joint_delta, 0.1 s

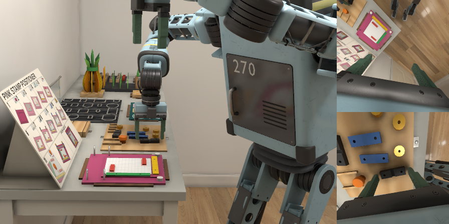R joints 72 91 -104 136 56 -61 -12, 211 -390 852, 0 0 -100, -91 41 0, 80. L joints 112 0 -67 76 95 -114 79, 430 -43 1228, 0 0 -100, 0 100 0, 110. Torso joints 499. Base. Camera 978 879 1325, -54 -81 -25, -84 55 4

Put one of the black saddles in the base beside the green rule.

R492491495490489509511500 B500500500
